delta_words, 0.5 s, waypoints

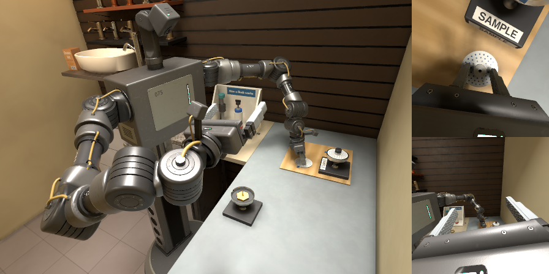R 47 217 482, 53 -17 83, 81 -19 -55, 110. L 441 773 1014, 30 95 -10, -30 0 -95, 45. Base. Camera 803, -4 50 86, 100 9 0

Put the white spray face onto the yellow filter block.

R right 0 L right 0 close 10 B500500500
